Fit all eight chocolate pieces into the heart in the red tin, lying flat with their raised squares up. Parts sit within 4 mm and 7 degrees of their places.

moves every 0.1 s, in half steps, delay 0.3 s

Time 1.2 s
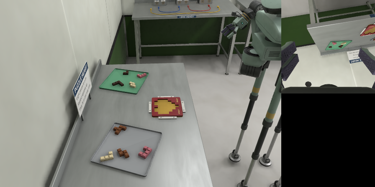C535 R634658623430571492493483402120e703701632

hold
B501501500
B503505501
B506510501
B508516502
B511521502
B514525503
B517529503
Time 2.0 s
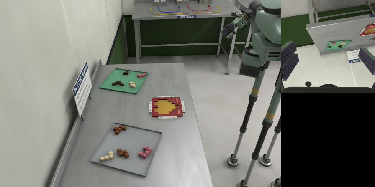C535 R632658620430571492494483402120e700701628

B519532504
B520536504
B522539504
B523542504
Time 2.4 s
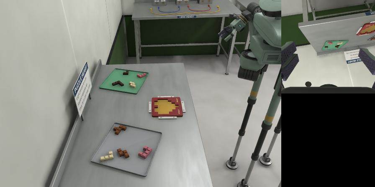C535 R624658609430571491494482402120e691701617

B524543505
B524544505
B525544505
B525545505
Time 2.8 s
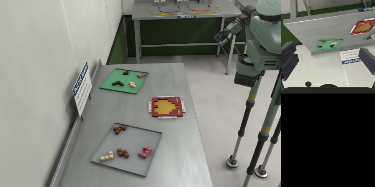C535 R612658592430571491496483402120e679701601

B525544505
B525544505
B523541505
B522539504
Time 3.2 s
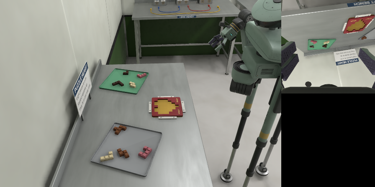C535 R599658574430571490497483402120e666701582

B520535504
B518532503
B515528503
B513523503
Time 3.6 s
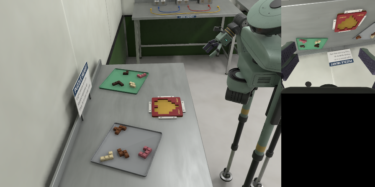C535 R588658556431571489498483402120e655701566

B511519502
B509515501
B506510501
hold
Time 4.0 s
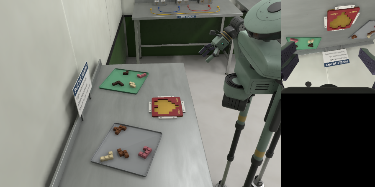C535 R580658544431571488499483402120e648701556

hold
hold
hold
hold
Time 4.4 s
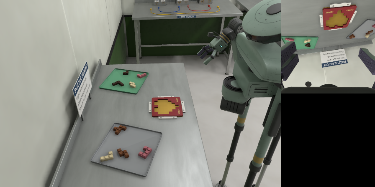C535 R578658541431571488499483402120e646701554

hold
R492502501501502493460
R481504501503504486460e504466505
R466506501505508476460e504442509
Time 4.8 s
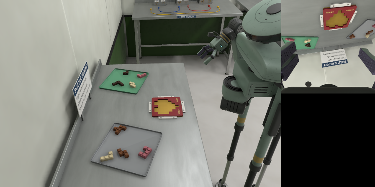C535 R578658541431571488499483402120e646701554

R451508501511512469460e502414510
R429512495516516465460e498392512
R409514489519520466460e496362502
R393516477519524473460e487342490
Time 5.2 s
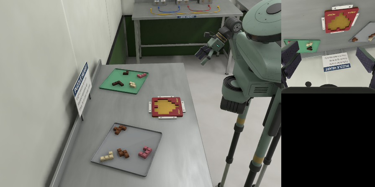C535 R573659541440580493493486401104e646690556

R376516462518526480467e451340492
R360518438511526489500e403362501
R355520419500526496500e366390505
R358520400492524501500e335436513
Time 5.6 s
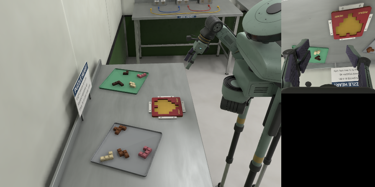C535 R553662538461591511477502403068e641658555

R369518389486522508500e325480515
R380518380480520510500e333496503
R385520367475520512500e352484482
R400520361473522513500e359496473
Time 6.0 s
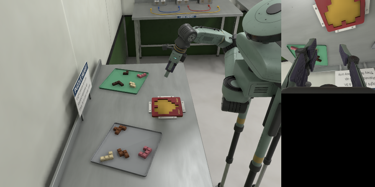C535 R524666521467593517460503408049e609643557

R414520354472524511500e347524469
R434522359473524507500e361528462
R451524364472522505500e384522454
R461522373474524504500e397524454
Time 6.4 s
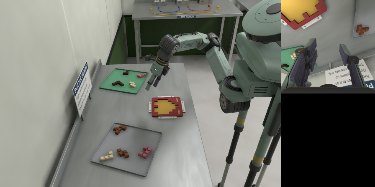C535 R501670494463593508446485417049e577642552

R467522388476524504500
R463522398476522504500
R458520407477520503500e433520452
R452518414479520502500e428534450
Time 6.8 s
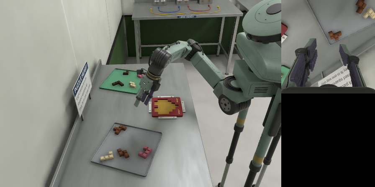C535 R491675467461592498433470432049e555646542

R443518419481520501500
R443516428485518500500
R448514435487516499500
R455512447489512500500
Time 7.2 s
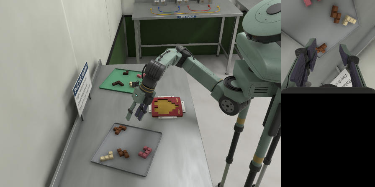C535 R482680448459591491424460448049e541650531

R460510456491510499500
R471508466493508499500
R482504477496506500500e489496479
R491502489497504499500
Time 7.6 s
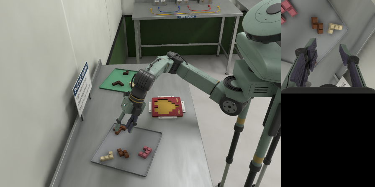C535 R471683435459590488419458460049e533652521

R497500497
hold
hold
hold
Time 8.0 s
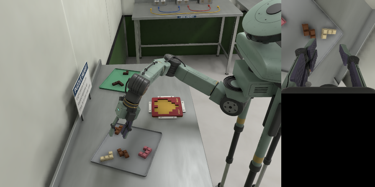C535 R468684431460591487417458465049e531651518

R502522499503500490500
R504546500507500480500
R509572501511500468500
R512586502514500460500e470528458
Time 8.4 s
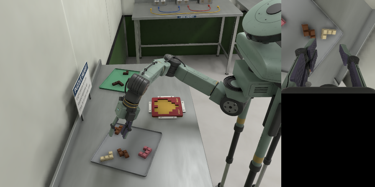C535 R468685431462591487416460464049e530652517

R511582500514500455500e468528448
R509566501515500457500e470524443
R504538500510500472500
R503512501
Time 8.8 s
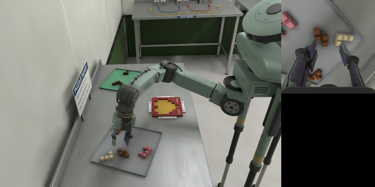C535 R470701431487599496408487462049e525658509

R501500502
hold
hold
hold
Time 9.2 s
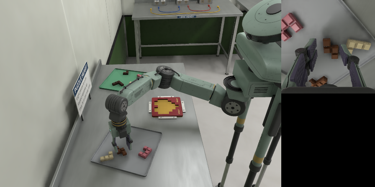C535 R471706432500600500408500462049e522660504

R491496510497498508500
R479496522495494515500
R469500534496492512500
R462504539500492504500
R467508535503494492500
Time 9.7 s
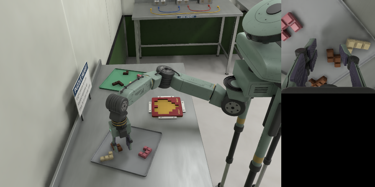C535 R469706433496600499408496461049e523660507

R476510527505494485500
R488508513504496488500
R496504506
hold
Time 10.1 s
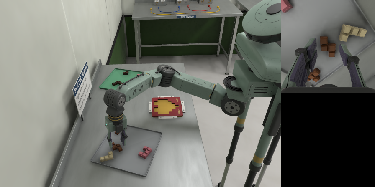C535 R462707440496600499410496456049e523662507

hold
R500510500
R500518500
R502524499e500508504
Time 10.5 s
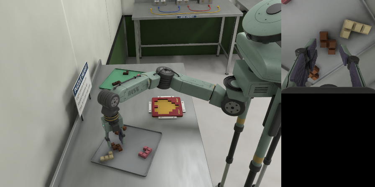C535 R461707441500600500411500455049e522663506

R500524500e503504507
R500518500
R500510500
R500506500
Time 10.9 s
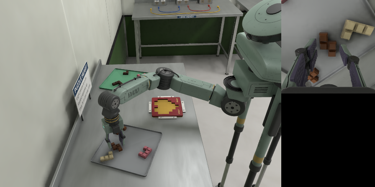C535 R461711441500600500411500455049e522664507

hold
R500500500
R500498500500500500487
hold
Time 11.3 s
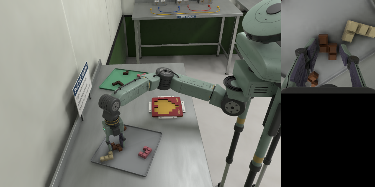C535 R461713442500600500411500455049e522665507

R500500500
hold
hold
hold
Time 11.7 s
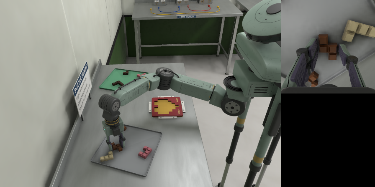C535 R461713442500600500411500455039e522665507

R500484500
R501468502499502503500
R508462510496504512500
R516470524496506523500
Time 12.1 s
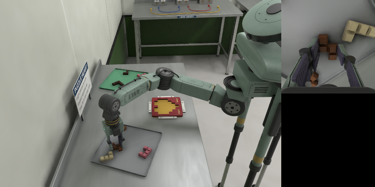C535 R461712442500600500411500455038e522664507

R530474546493510535500
R543474562490512545500e578484624
R559476582491516542500e599486630
R573480593492520533500e607494618
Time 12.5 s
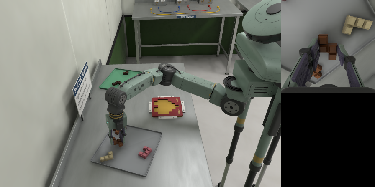C535 R465706446484599498410485459038e529661519

R582486605497522519500e606502601
R587492613500524504500e606502584
R587496618500526496500e610502574
R590500619503526490500e610506563
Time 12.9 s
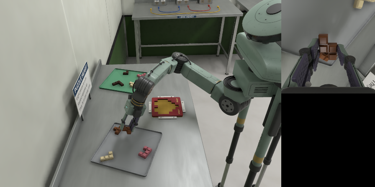C535 R479701466459591497413460473038e550659544

R590506615502524480500e603506551
R591512606500522468500e589508537
R582516590495520457500e564510526
R573520574491518452500e543508515
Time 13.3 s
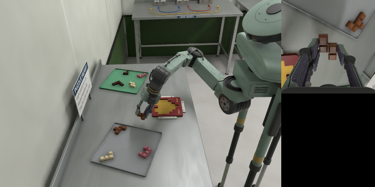C535 R498701490464593504407465489038e574661558

R558522552492512458500e525508509
R540524534492506469500e519496503
R519518516495502483500e512480497
R507512506499502492500e507476495
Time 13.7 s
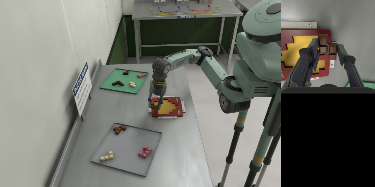C535 R513705505492600502400492502038e585663562

hold
hold
hold
hold
